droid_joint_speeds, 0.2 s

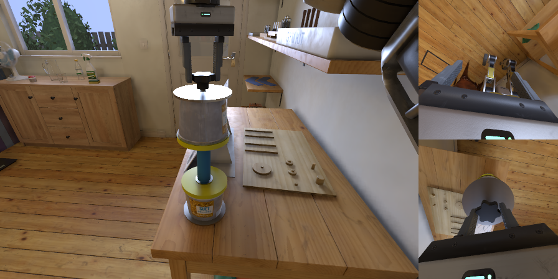R joints 130 20 -116 51 126 -106 34, 521 -194 392, 0 1 -100, 12 99 1, 49. L joints 109 57 -77 122 -65 108 -109, 326 209 278, 0 0 -100, 1 -100 0, 110. Torso joints 395. Base. Camera 123 -36 475, 80 -35 -48, -40 -92 0

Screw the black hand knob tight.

[0.11, -0.07, -0.32, -0.03, 0.25, 0.11, 2.01, 0.64, 0.00, -0.01, 0.00, -0.01, 0.00, 0.00, 0.00, 0.00, -0.001, 0.000, 0.000, 0.00]
